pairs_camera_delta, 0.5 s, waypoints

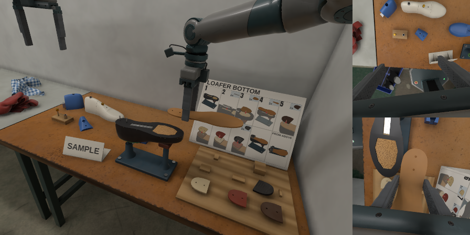R 43 -15 660, -8 87 49, 37 -42 83, 58. L -486 -272 706, -9 87 48, 98 15 -10, 128. Base. Camera 521, 9 -87 -48

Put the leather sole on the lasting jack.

R: position x=-140 y=+3 z=-10 rotation rx=-0.2 ry=-0.2 rz=+0.3 grip=-12 | L: position x=+0 y=+0 z=+0 rotation rx=+0.0 ry=+0.0 rz=+0.1 | base forward=+0 left=+1 turn_left=+0.0
